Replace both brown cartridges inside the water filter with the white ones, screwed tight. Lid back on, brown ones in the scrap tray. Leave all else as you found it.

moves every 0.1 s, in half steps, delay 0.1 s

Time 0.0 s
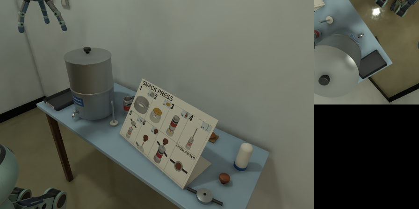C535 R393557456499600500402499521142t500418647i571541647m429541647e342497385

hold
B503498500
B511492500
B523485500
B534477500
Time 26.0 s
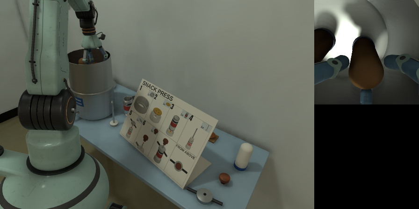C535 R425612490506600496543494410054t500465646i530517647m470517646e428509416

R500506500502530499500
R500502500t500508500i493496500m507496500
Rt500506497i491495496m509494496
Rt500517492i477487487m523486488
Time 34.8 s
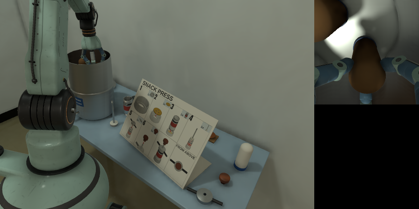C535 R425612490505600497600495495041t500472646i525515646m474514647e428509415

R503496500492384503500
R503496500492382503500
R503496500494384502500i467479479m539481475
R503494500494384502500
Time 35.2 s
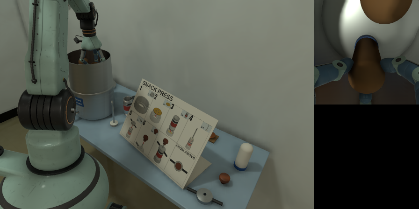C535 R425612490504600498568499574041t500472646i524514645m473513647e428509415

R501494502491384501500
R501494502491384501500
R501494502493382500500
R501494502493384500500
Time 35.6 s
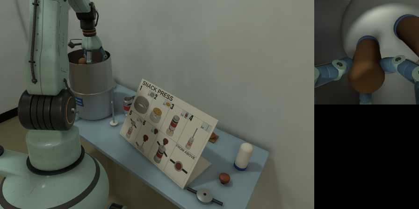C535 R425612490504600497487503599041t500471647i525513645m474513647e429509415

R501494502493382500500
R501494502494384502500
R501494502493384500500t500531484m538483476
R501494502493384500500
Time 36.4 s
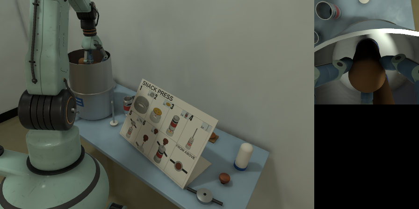C535 R425612490504600497405502468041t500472647i526513646m476515646e429509415

R500492500496382501500
R500492500496382501500
R500492500496392501500
R500492500496404501500
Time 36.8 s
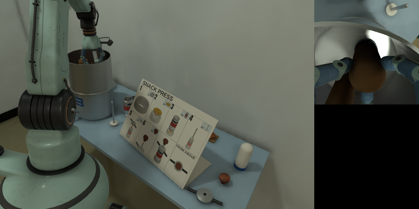C535 R425612490504600497462498408041t500472646i526514646m476515646e428509415

R500492500497432500500
R500492500499470498500i463480477m535479477
R502492499500492500500
hold
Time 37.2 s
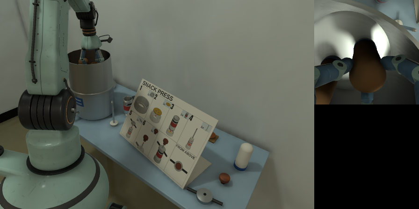C535 R425612490504600496492497400041t500472646i526514647m475515646e428509415

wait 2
Rt500516494i480489491m520489491
Rt500501500i499500500m501500500
Rt500498500i502501500m498501500
Rt500496500i503502500m497502500
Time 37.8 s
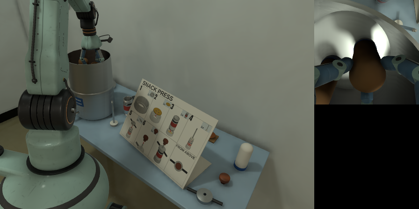C535 R425611490504600497492497400046t500471647i527515647m473516647e428509415

Rt500495499i504502499m497502499
Rt500495499m497501499
Rt500497500i502502500
Rm499500500
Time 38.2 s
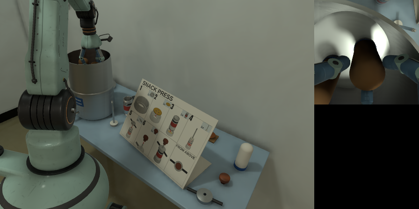C535 R425611490504600497492497400053t500465646i529516646m470517646e428509415

R502496499500516500500i502502500
R502488499503546500500i502502500
R500486500506574501500
R499492498506592501500
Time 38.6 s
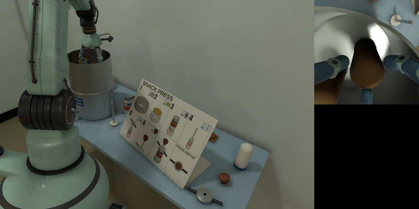C535 R425609490504600497462499408054t500465646i531518646m469518646e429508414

R500498500506602501500
R500500500506602501500i499500500
R500504500504602499500
R500508500503604500500i499499500
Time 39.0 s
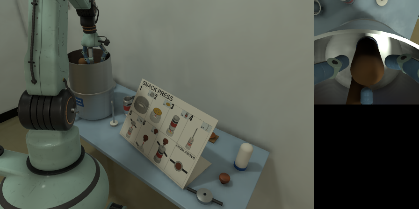C535 R425609490502600499408502461055t500465646i531518646m470518646e429508413

R500512500503598500500
R500514500502586499500
R500512500502558499500t500512500i490494500m510494500
R500506500500526500500
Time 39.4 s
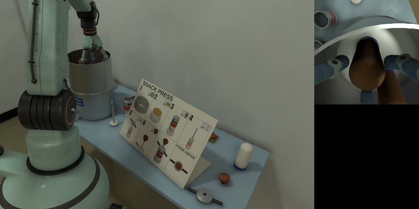C535 R425612490502600499402503521051t500467647i529517646m471517647e429508414

R500502500500506500500t500508500i493496500m507496500
Rt500509496i487492494m512493495
Rt500520489i473484484m525485485
Rt500529484i464479475m534480476
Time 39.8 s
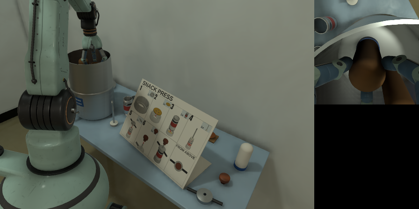C535 R425612490502600499403503524043t500471647i526515647m475514647e429509414

R500500500500484500500t500528485i465480477m533481478
R500498500498456501500i466481478
R500496500498428501500m532482479
R500496500498410501500
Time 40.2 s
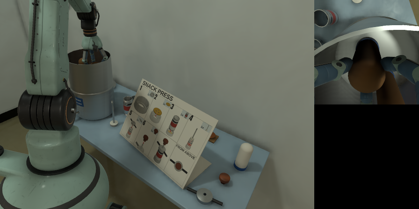C535 R425612490502600498400502493042t500471646i525515646m475514646e429509414

R500494500498402501500
R500494500497396500500
R500494500497396500500
R500492500497398500500
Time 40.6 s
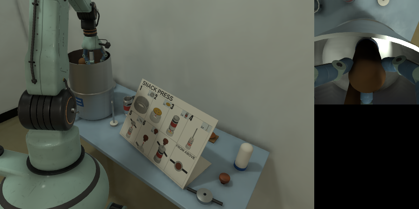C535 R425612490502600499432500427042t500472645i525515646m475514646e429509414

R500492500497404500500
R500496500497416500500
R500498500498442501500
R502498499498474501500
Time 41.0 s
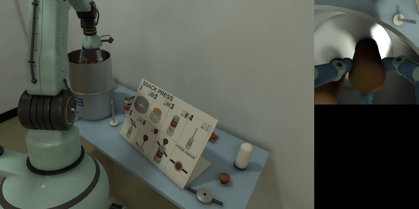C535 R425611490502600499486499401042t500472645i525515646m475514646e429508414

R502498499500494500500t500526488i467479478m533481479
hold
hold
R500480500
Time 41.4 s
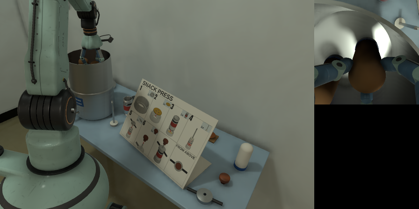C535 R425611490502600499489499401042t500472645i525515646m475514646e429508413

R500458500
R499432498
R500410497
R500396497500502500500
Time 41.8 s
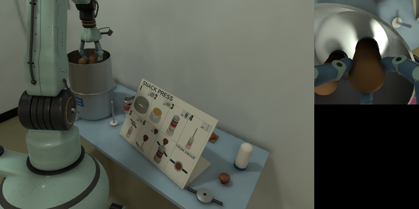C535 R425597490502600499489499401042t500472646i526515646m475514646e429506409

R500392500
R494392502
R485396506499498498500
R461412518500494500500
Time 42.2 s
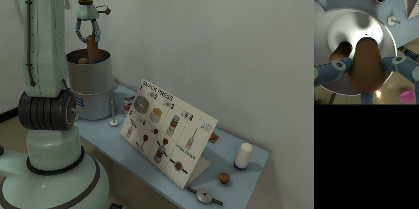C535 R424574491502600499489499401042t500472646i526515646m475514646e429504405

R435432530498492501500
R415462540498490501500
R406488544501490502500
R404502545501490502500
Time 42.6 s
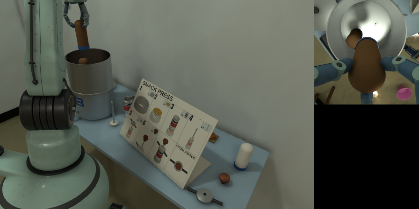C535 R407565499502600499496499400042t500472646i526515646m475514646e423509414

R403506546501490502500
R403512546500490503500
R405520547500490503500
R414536548501490502500
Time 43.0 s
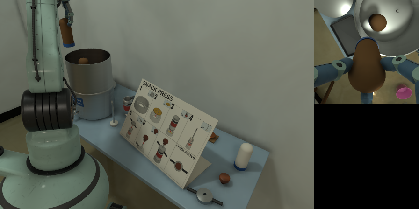C535 R386567509501600499503499400042t500472646i526515646m475514646e413519428

R425554547502492503500
R445574543502494503500
R463588537501496502500
R482600533
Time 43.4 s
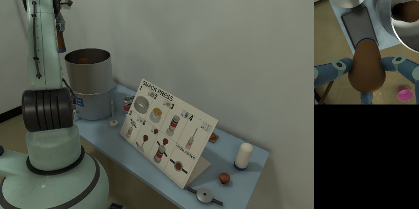C535 R373583518500600499508499400042t500472646i526515646m475514646e405531438

R496602528
R502604526
R502604526
R500604524
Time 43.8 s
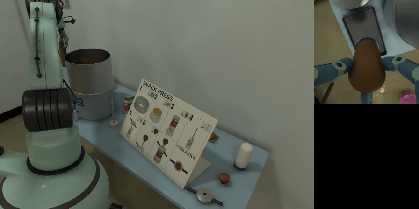C535 R372606524500600499508499400042t500472646i526515646m475514646e404538443

R502604523
R501604519
R501604514
R501598509
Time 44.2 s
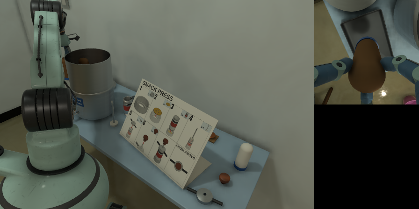C535 R372629528500600499508499400042t500472646i526515646m475514646e403548449

R502590503
R500568500
R500546500
R500520500
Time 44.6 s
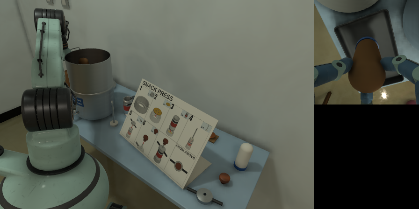C535 R372645528500600500508500400042t500472646i526515646m475514646e402554451

hold
hold
hold
R500512500
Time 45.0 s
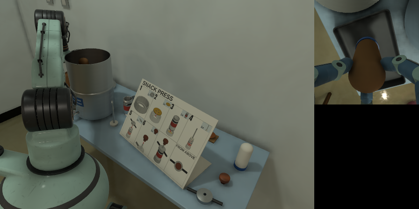C535 R372646528500600500508500400042t500472646i526515646m475514646e402554451

R498526501
R498534501
R498532501
R500528500
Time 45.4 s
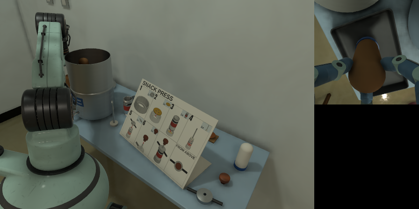C535 R372652528500600500508500400042t500472646i526515646m475514646e401558453

R500520500
R500508500
hold
Rt500526488i466480477
R500500500
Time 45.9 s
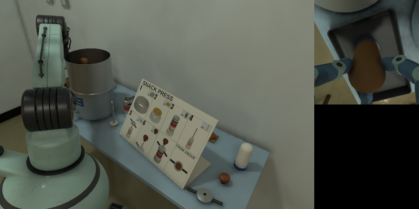C535 R372655528500600500508500400042t500472646i525515646m475514646e401559453

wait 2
R500502500t500514495i481489491m518490492
Rt500501500i499500500m501500500
Rt500498500i502501500m498501500
Rt500496500i503501500m497502500
Rt500496500i503501500m497501500
hold
Ri502501500m498501500
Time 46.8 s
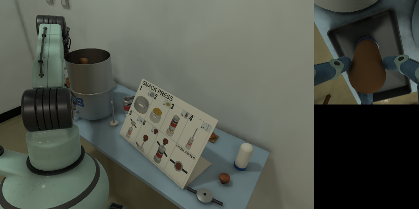C535 R372655528500600500508500400051t500467646i529517646m471516646e401559453

Rt500498500m498501500
R502490499
R502472496i501501500
R502448493t500499500m499501500
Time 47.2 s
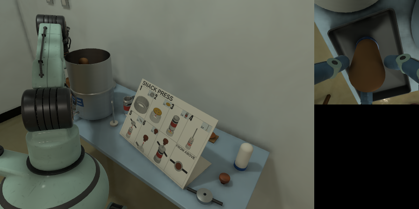C535 R372653528500600500508500400054t500465646i530518646m470517646e401557453

R501422492500502500500
R503404490500506500500
R503394488498508501500
R505392486498510501500t500499500
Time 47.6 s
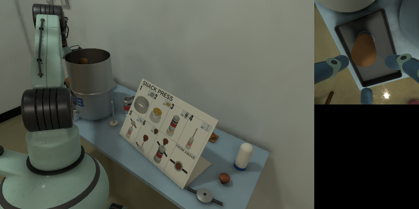C535 R373633526499600500505500400056t500464646i531518646m469518646e403546448

R503392488499510498500
R503394488499510498500
R503392488497512500500
R511394487497512500500i501500500m499500500
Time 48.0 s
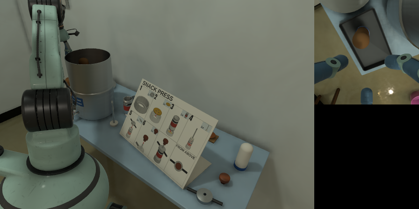C535 R374610523500600500496500400056t500464646i531518646m469518646e405537443

R519398486497512500500
R539408482497514500500
R566428479499514498500
R588456478499514498500t500499500
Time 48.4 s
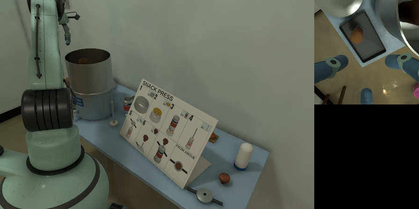C535 R382590520500600499486499401057t500464646i532518646m468518646e410530438

R601482479497514500500
R603500479497514500500
R606510479499514498500
R606512479499514498500i501501500m499501500
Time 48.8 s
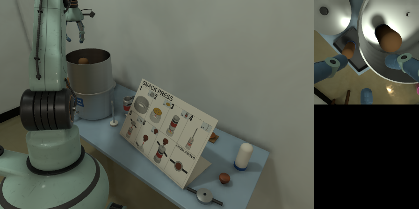C535 R405589515500600498476498403058t500463646i532518646m468518646e421521431

R606512479499516498500
R606512479499516498500
R606510479499514498500
R605510481499514498500t500499500
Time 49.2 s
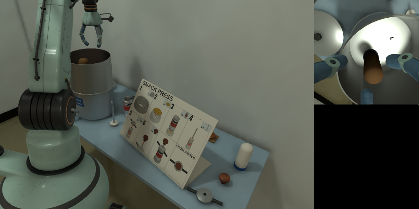C535 R428591511500600497465497406059t500463646i533519646m467519646e429516426

R605512481499516498500
R603514479499516498500
R606512479499514498500
R606510479499514498500i501500500m499500500
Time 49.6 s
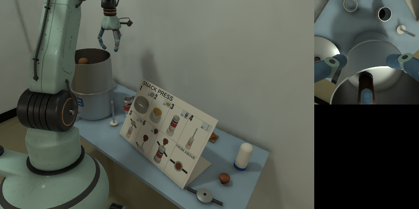C535 R451594506499600497454497411060t500462646i533519646m467519646e437515424

R606512479499514498500
R605512481499514496500
R606512479499516496500
R606514479499514498500t500499500i501501500m499501500
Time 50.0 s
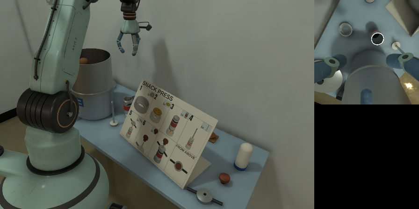C535 R474596502500600496444497417061t500462646i533519646m467519646e445517424

R603516479499514498500
R597528481499514498500
R591546483499514498500
R577568486499512498500
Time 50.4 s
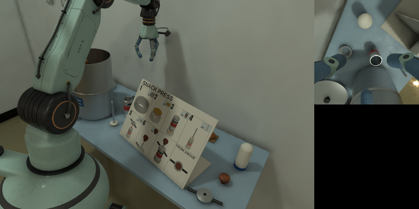C535 R495603498500600495436496423062t500461646i534520646m466520646e455522426

R551588492500510497500
R526600496500510497500
R512606499500510497500
R503604500500510497500
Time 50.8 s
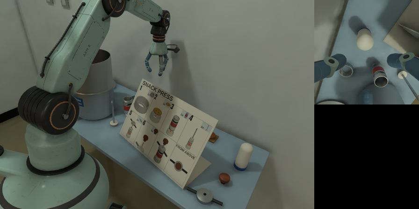C535 R503624497500600495430496429063t500461646i534520646m466520646e460529431

R500602500499508498500
R498582501500506500500
R498558501
R500534500502502499500
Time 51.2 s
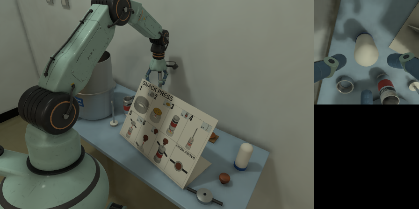C535 R503642497500600494427496432063t500461646i534520646m466520646e463536436

R500514500
hold
hold
R499514498i499499500m501499500
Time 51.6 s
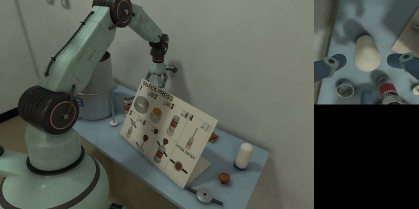C535 R503644497501600495426497432063t500461646i534520646m466520646e463536436

R500530497i499500500m501500500
R500540497t500504500i495497499m505497499
R502542499t500499500i499500500m501500500
R502538499t500505500i493496499m507496499
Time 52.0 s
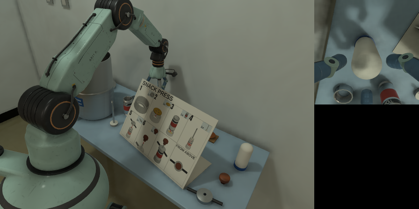C535 R503651496501600494426497432057t500463646i531518646m469518646e465540438

R500532497t500500501i501501501m499501501
R499518498
hold
Rt500499500
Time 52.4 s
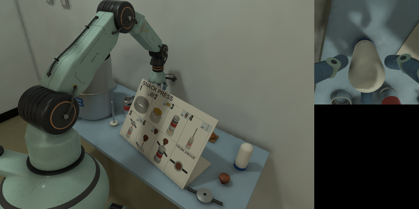C535 R503656496501600495426497432058t500463647i532519647m468519647e465542439

Rt500507500i495496500m506496500
Rt500513500i489493500m511493500
hold
Rt500504499i495497499m505497499
Rt500513494i482490491m518490491
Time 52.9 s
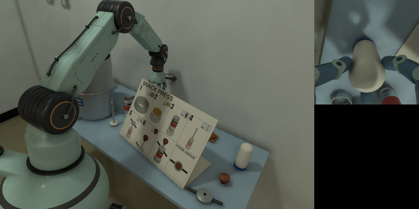C535 R503656496501600495426497432045t500470648i527515648m474515648e465542439

Rt500524487i470483481m530482481
Rt500530484i465480476m535480476
Rt500529485
Ri466480478
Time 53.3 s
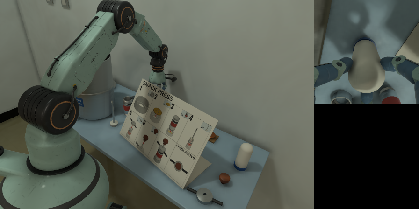C535 R503656496501600495426497432042t500472646i525515646m475515646e465542439

Rt500528486m534480477
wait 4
R500496500
hold
hold
hold
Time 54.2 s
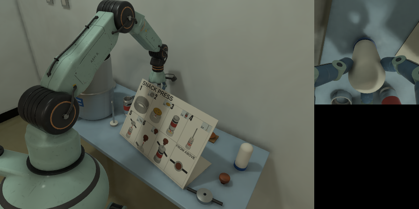C535 R503656496501600495426497432041t500472646i525515646m475515646e465542439

R500480500
R500458500
R500430500500496500500
R499410498500492500500
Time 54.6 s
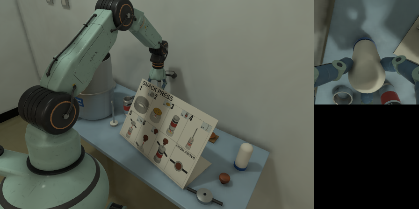C535 R503647496501600495427497431041t500472646i525515646m475515646e464537437

R499396498500490500500
R497392500500490500500
R492390499500490500500
R486392498498492501500
